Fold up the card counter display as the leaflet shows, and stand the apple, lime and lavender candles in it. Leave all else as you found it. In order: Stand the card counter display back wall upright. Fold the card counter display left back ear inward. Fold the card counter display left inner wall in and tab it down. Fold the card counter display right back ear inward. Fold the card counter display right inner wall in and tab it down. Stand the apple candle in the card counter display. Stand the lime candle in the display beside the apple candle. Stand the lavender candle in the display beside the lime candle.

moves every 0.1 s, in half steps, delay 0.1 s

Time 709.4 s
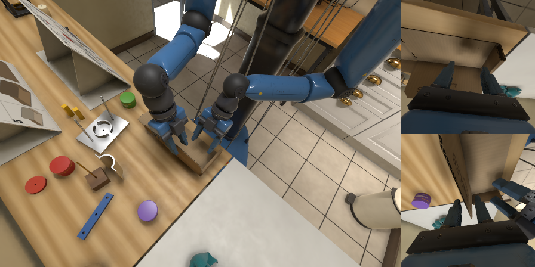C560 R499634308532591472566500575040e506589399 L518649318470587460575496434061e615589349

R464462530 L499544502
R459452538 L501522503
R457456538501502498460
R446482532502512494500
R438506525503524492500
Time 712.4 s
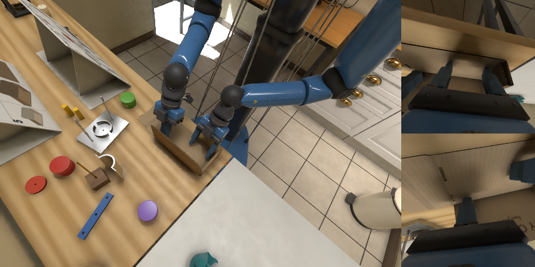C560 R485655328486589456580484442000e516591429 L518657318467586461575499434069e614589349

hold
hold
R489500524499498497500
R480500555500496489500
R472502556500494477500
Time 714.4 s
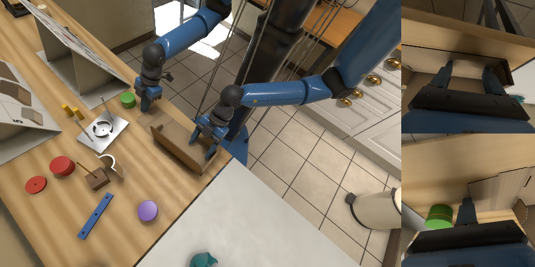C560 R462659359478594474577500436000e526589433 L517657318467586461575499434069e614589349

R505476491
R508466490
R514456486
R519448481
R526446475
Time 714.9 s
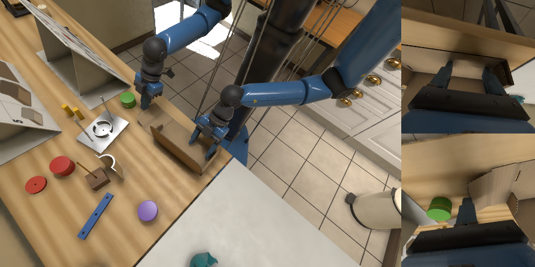C560 R463651357478594474577501436000e526589434 L517657318467586461575499434069e614589349

R530448470
R536452464
R545458459
R550470454
R551480452
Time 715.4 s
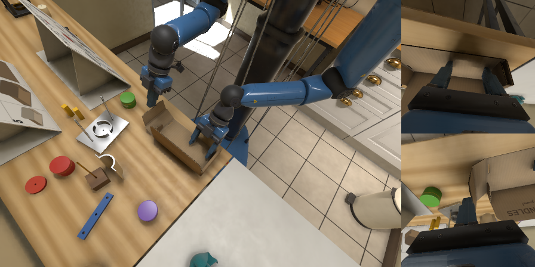C560 R473637350478594474577500436000e522589435 L517657318467586461575499434069e614589349

R551492452
R542500460
R496498501
R443494546
R419504565
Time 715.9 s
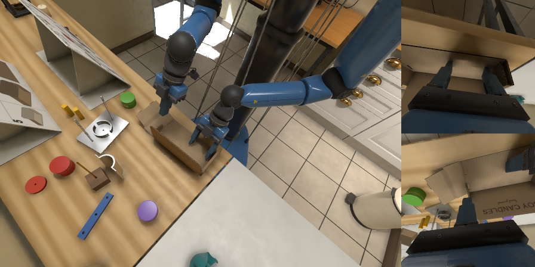C560 R482634342478594474577500436000e517590433 L517657318467586461575499434069e614589349

R419522565
R431548556
R447566541
R471564521
R492550504
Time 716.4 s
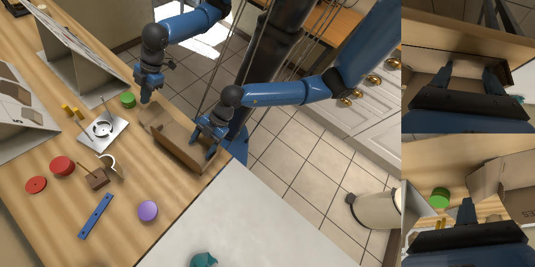C560 R463643357479594473577499436000e527589434 L517657318467586461575499434069e614589349

R501528498
hold
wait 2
R498502499
R499502497
R504498489500498500500
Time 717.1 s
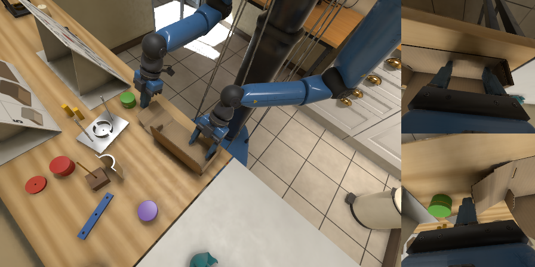C560 R463650358478594473577500436000e527589434 L517657318467586461575499434069e614589349

R510492478
R520478473
R529464468
R537462462
R545464459
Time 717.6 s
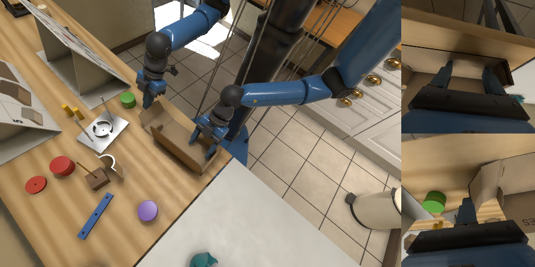C560 R467645353478594474577500437000e524589435 L517657318467586460575499434069e614589349

R550470454501498498500
R550474456501498498540
R531486473498500499540
R508496488498500499540
R499500497501500498540
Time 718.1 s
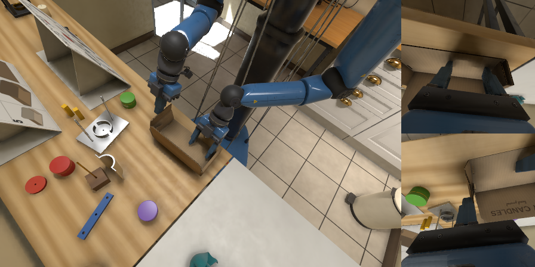C560 R479637343478594473578500437003e519590433 L517657318467586461575499434069e614589349

R498500499501500498528
hold
hold
hold
R501504498499500497500
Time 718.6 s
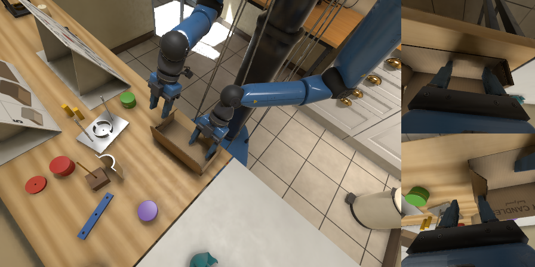C560 R479637343479594474578500437045e518590433 L517657318467586461575499434069e614589349

R510516489490500488500
R519528481481500476500
R521536482479500471500
R519538483480500472500
R513538488485498476500
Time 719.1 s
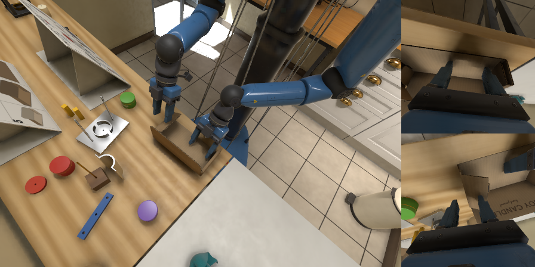C560 R483642340493592463576481438045e521590434 L517657318467586461575499434069e614589349

R508534490491498484500
R505524493503500503500
R503516497515500522500
R500514500521500529500
R495516502523500530500
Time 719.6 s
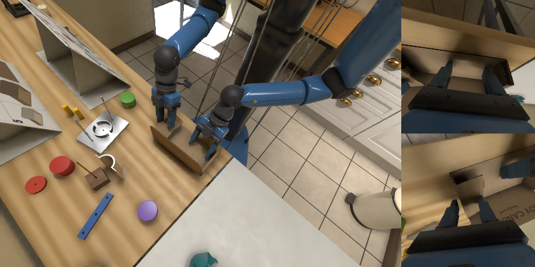C560 R485649338497592460576476439045e520590434 L517657318467586461575499434069e614589349

R492514506523500530500
R489510507523500530500
R489506507523500530500
R490502503522502527500
R493500502515502516500
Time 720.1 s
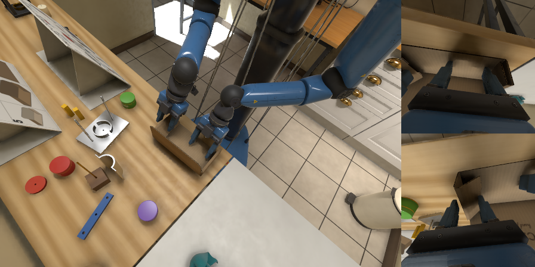C560 R484651339471594480578511438046e515591430 L517657318467586461575499434069e614589349

hold
hold
R496502501500500500462
hold
hold
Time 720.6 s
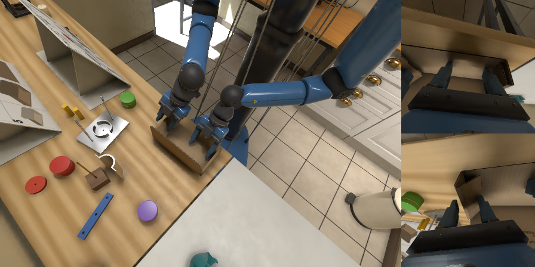C560 R483651340464592486576520438046e514591427 L517657318467586461575499434069e614589349

hold
hold
hold
hold
hold
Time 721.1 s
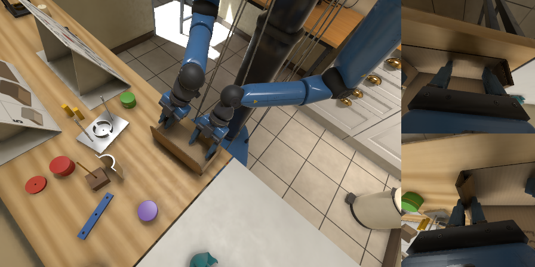C560 R483651340464592486576520438016e514591427 L517657318467586461575499434069e614589349

R501506498501498498500
R501506496491498488500
R501506496484500479496
R501512496488500485500
R501518496496500494500
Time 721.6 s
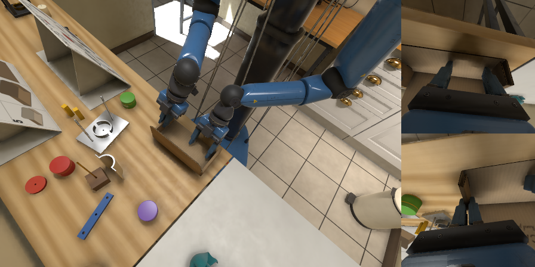C560 R483651340472594480577510437010e515591430 L517657318467586461575499434069e614589349

R501524496
R501526496
R503522497
hold
hold
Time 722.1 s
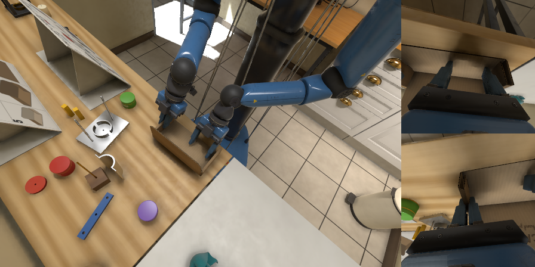C560 R483652340473594478578507437010e516590430 L517657318467586460575499434069e614589349

hold
hold
R503520497501500498512
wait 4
R497502497
R498476499495500496500
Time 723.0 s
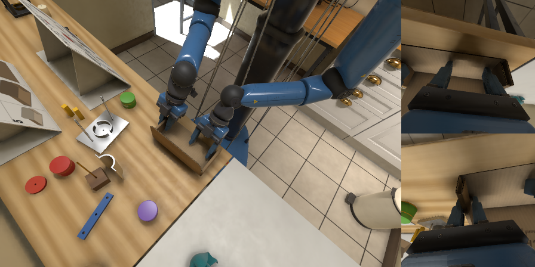C560 R483655340474594478578507437022e516591430 L517657318467586461575499434069e614589349

R498432499491500490500
R492430504493500491500
R484468509
R481502510
R490518505
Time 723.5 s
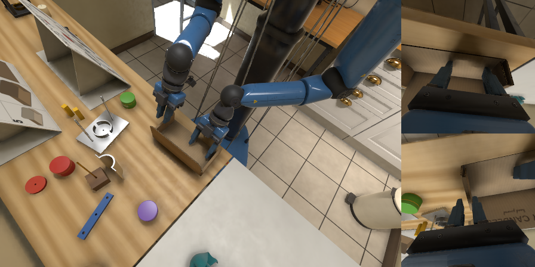C560 R482644341479594474578500437022e517590433 L517657318467586461575499434069e614589349

R497524501
R500528500
R497530501
hold
R497528503503500499500
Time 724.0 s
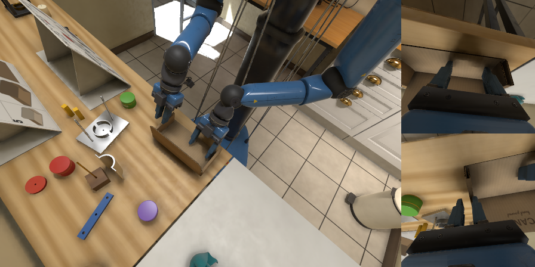C560 R481646341478594472578499437022e518590433 L517657318467586460575499434069e614589349

hold
hold
R495486502 L505474498
R490444505504500501540 L505426498
R475412506499492504540 L499394497499506496500
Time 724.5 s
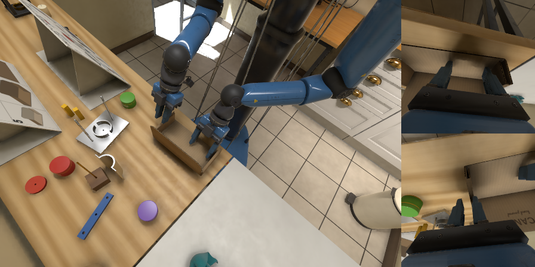C560 R481645342480594473578499437022e518590434 L518656318468586461575498434070e615589349

R462408516495484507540 L504390499501510496500
R454414522493480508540 L511390500503514497500
R444424525493478508540 L519396494503520497500
R428444529495478509533 L542418477504524495500
R418464532495480509500 L565444462506524496500
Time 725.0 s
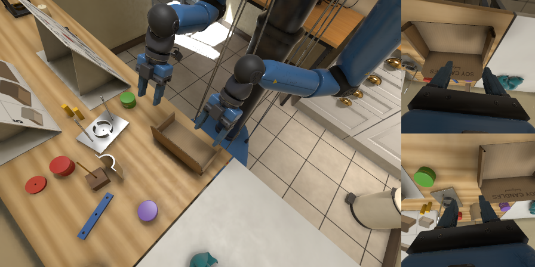C560 R470622346479592465586500449056e522590432 L520627317466588466568497426070e617588351

R420474535494482506500 L578470454505522498500
R424474534494482506500 L583486453505520498500
R427466531495482509500 L581482457503520497500
R432454529495484509500 L579472458503518497500
R450460522496488505500 L559474466501514498500
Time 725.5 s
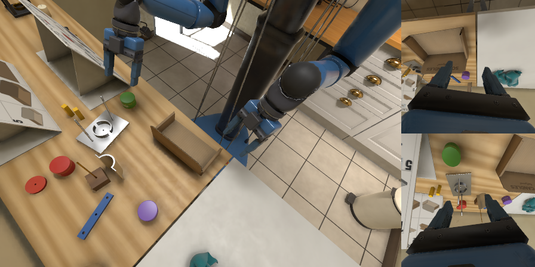C560 R449612355481588456594504466075e521591423 L540617306463590478551500414070e620585370

R475482510499494502500 L528488482
hold
hold
hold
hold
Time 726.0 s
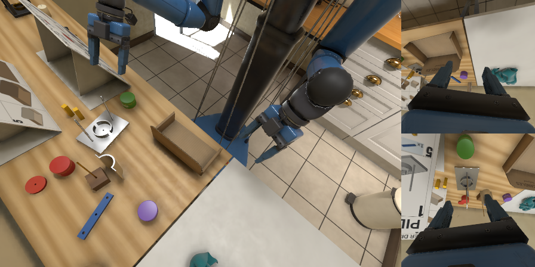C560 R442607358481587454596505472075e516591419 L548614301462591481545500411070e614585375

hold
R500504500
hold
hold
hold
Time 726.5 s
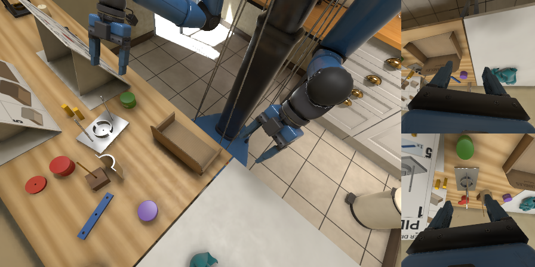C560 R442607358481587454596506472075e517591420 L548614301462591481545500411070e614585375

B500498505
B502491518
B504482535
B505475549
B506472557
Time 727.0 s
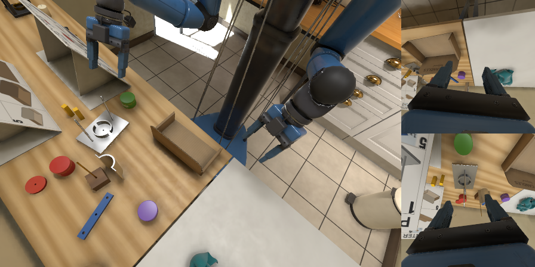C560 R442607353484587453597506477075e512591419 L551614302463590479550500413070e612585380

B507471559
B506474553
B504480540
B502490523
hold
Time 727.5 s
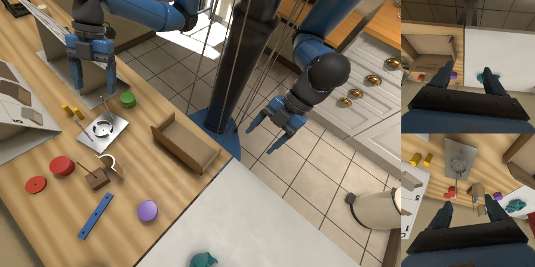C560 R438608336494587450600505497075e496591414 L555614308468591472566500425070e601585395

hold
hold
hold
hold
hold
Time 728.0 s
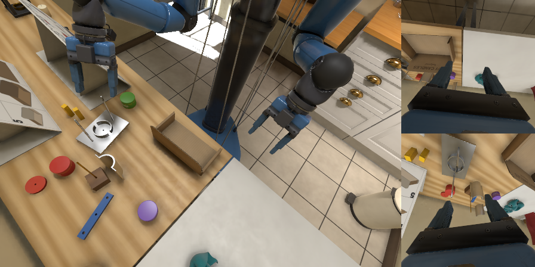C560 R440607334494587450600506498075e495591413 L557614308468590472567500426070e601585396

hold
hold
hold
R480488461499496502500
R454480422501494504500
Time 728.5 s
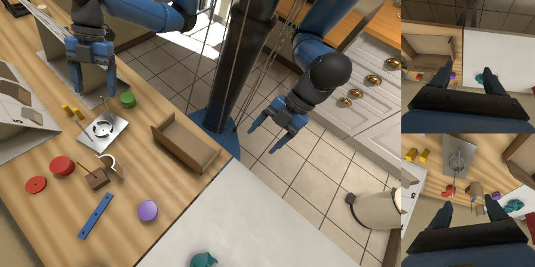C560 R440607334494587450600506498075e495591413 L557614308468591472567500426070e601585396

R439484410503492503500
R433490414506492500500
R431496420508492501500
R431502424508492501500
R433524433511492500500
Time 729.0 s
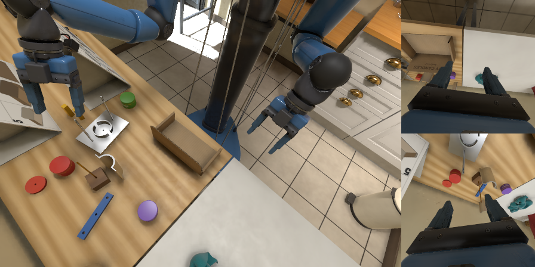C560 R424604312496589454600507506075e475588392 L556614307469591472567500426070e601585396

R437548444511490498500
R453576464512490496500
R467596484514492497500
R477606498513492498500
R485602505511492498500
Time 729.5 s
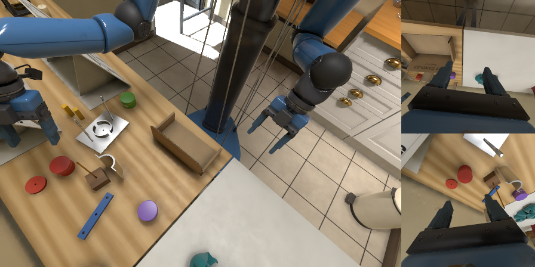C560 R409620299503593464599503515075e461580377 L557614308469591472567500426070e601585396

R493572508509496499500
R496540505504498499500
R499518502
R499508502
hold
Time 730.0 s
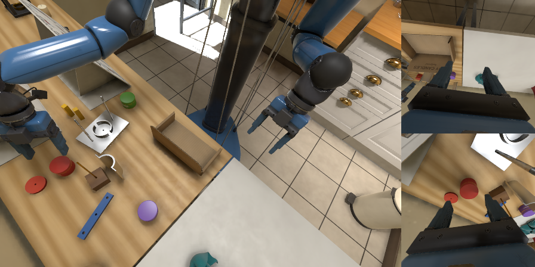C560 R407637300506596471598500520075e458577375 L557614308469591472567500426070e601585396

hold
hold
R504536495
R508572490503500499500
R508572488
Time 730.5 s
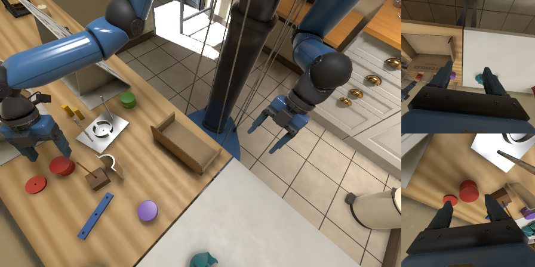C560 R407643299506596471598500520075e458577374 L557614308468591472567500426070e601585396

R503556486
R502540488
R503526491
R501512496
R500502500
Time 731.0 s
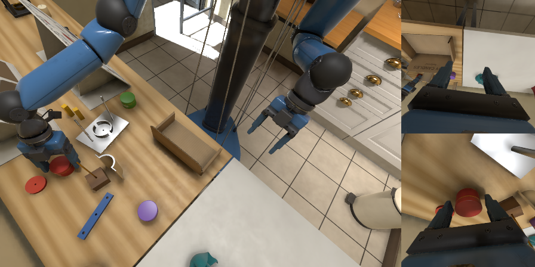C560 R408655296506596472598499520075e455573369 L557614308469591472567500426070e601585396

hold
R500500500500500500460
R500500500500500500460
R500498500500500500460
hold
R500500500500500500460
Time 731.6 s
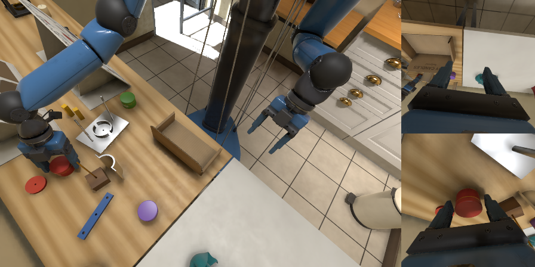C560 R408655296506596472598500520065e455573369 L557614308469591472567500426070e601585396

R500500500500500500490
R500492500500500500490
R502454501500500500490
R508416503
R531404513495494502500
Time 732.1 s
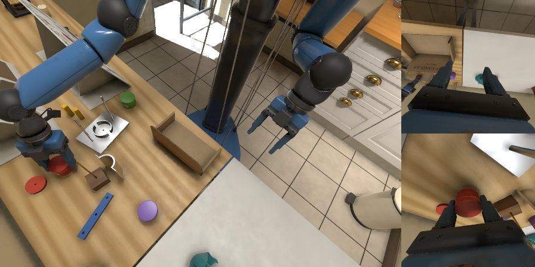C560 R408651296506596472598500520055e456574370 L557614308469591472567500426070e601585396

R553410523492488506500
R566418530491484507500
R570422529491484507500
R576428531490484505500
R578436532490484505500
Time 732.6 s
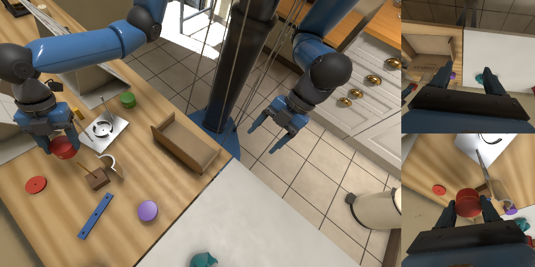C560 R422627302503594466595507529055e470584383 L557614308469591472567500426070e601585396

R585448535492482504500
R592460539496482501500
R597474543498484499500
R601486545499484497500
R601494545501484498500
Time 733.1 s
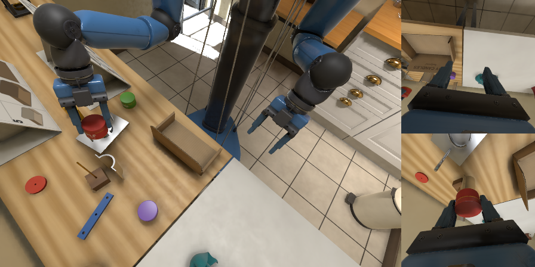C560 R445614312506592461590512543055e483590397 L557614308469591472567500426070e601585396

R601498545501484498500
R603500545499484497500
R601502545499482497500
R601508545499482496500
R597518543501482496500
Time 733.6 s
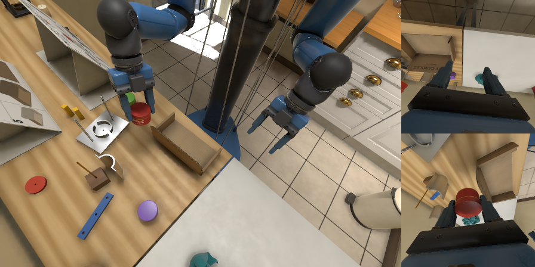C560 R473614324513592462582512556055e494591415 L557614308469591472567500426070e601585396

R585542541507482498500
R570568536513482498500
R548588526518482498500
R528594516517484500500
R514572509513490500500
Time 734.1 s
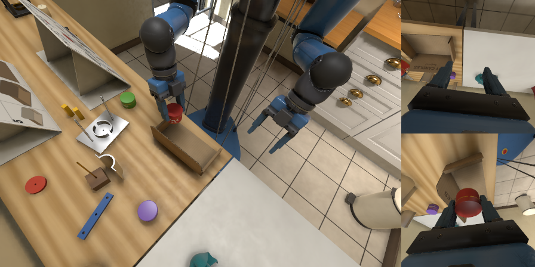C560 R494628334520594473572505569055e495590427 L557614308469591472567500426070e601585396

R506538506506494500500
R503514503
R501504503502500501500
hold
R500500500
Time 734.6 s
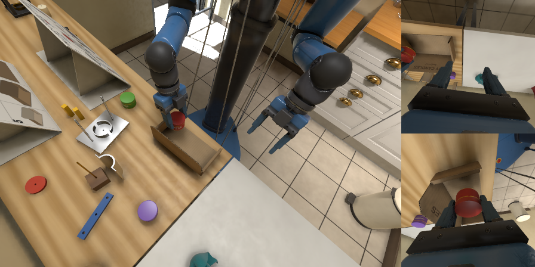C560 R496639336521596480568500573055e494590426 L557614308469591472567500426070e601585396

hold
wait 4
R500498500
hold
hold
R500536500
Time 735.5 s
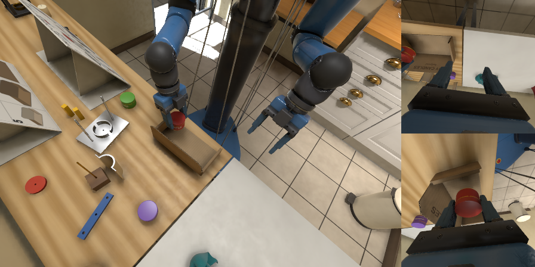C560 R496639336521596480568500573055e494590426 L557614308469591472567500426070e601585396

R500570500
R499570502
R499552502500500500514
R500530500
R500510500
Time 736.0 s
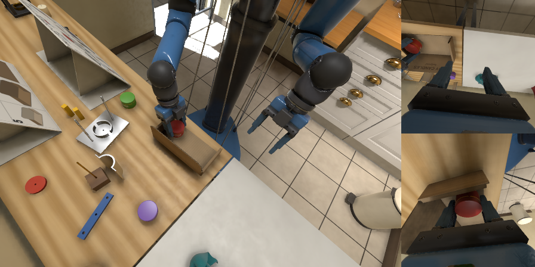C560 R496654336521596481568500573055e494590426 L557614308469591472567500426070e601585396

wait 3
R500500500
hold
hold
R500452500
R497410501500502500506
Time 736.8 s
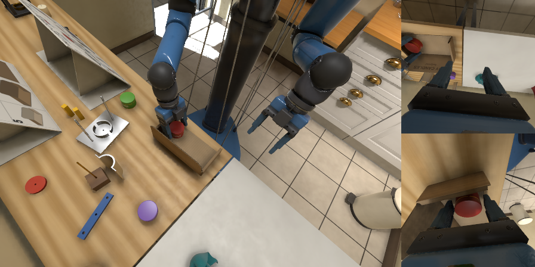C560 R496654336521596481568500573069e494590426 L557614308469591472567500426070e601585396

R489422507498512499500
R483456513498524499500
R479476516497534501500
R476484515497538501500
R476488515497538501500
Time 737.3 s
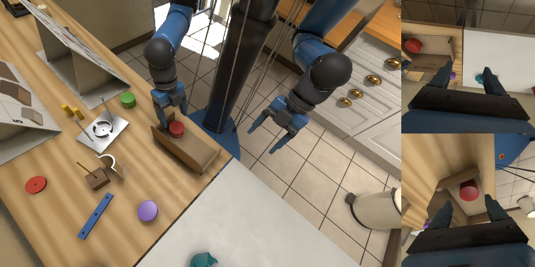C560 R492638338517595476579501561075e495589431 L557614308468591472567500426070e601585396

R475490517497538501500
R472492518497538501500
R472494518497538501500
R472494518497538501500
R472494518497536501500
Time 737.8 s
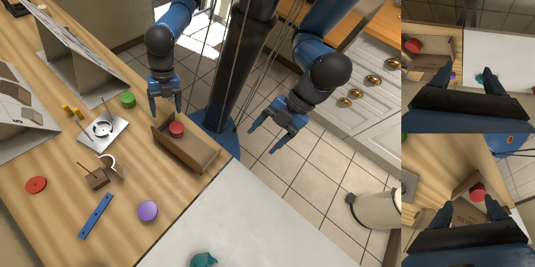C560 R485636342506595469596503528075e498587439 L557614308468591472567500426070e601585396

R474494518497536501500
R475496517497538501500
R474498518497538501500
R474498518497538501500
R474498518497538501500
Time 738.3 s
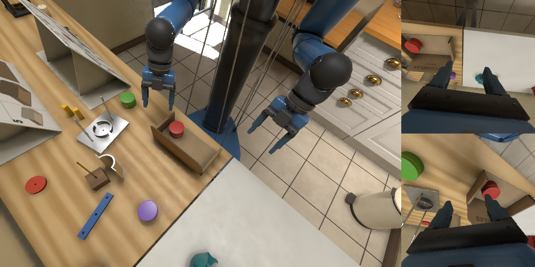C560 R478634347494594467600504493075e500584444 L557614308468591472567500426070e601585396

R474500520497538501500
R472500520496538501500
R474500520497538501500
R474500518497536501500
R474500518497536501500
